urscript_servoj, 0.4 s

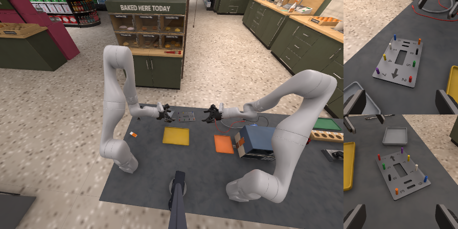R joints -14 51 -13 110 106 -48 -27, 526 -114 87, 12 82 -56, 99 -15 0, 85. L joints -4 46 1 140 58 -58 6, 471 143 88, 45 -68 -58, -83 -55 -1, 85. Camera -86 17 820, 61 14 -78, 22 -98 0
servoj([-0.2449, 0.8940, -0.2323, 1.9125, 1.8469, -0.8311, -0.4683]) # right
rq_move(0) # right
servoj([-0.0766, 0.7983, 0.0154, 2.4366, 1.0204, -1.0126, 0.0966]) # left
rq_move(0) # left

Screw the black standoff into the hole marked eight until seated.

halt
